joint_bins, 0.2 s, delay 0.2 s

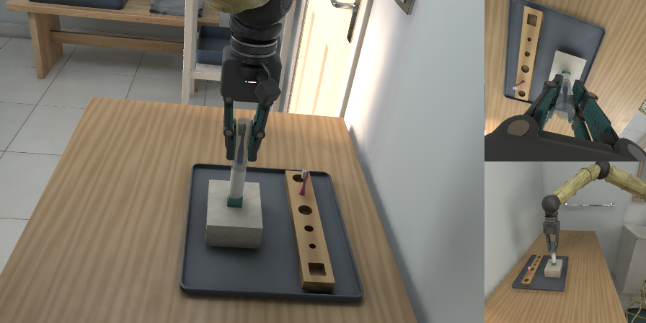R joints 118 14 54 88 -59 -66 -34, 788 48 171, 0 0 -100, -100 -6 0, 20. Torso joints 612. Base. Camera 770 -595 582, 3 82 -57, 99 4 10

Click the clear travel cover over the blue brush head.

130 128 128 128 129 127 128 34 128 128 128 128
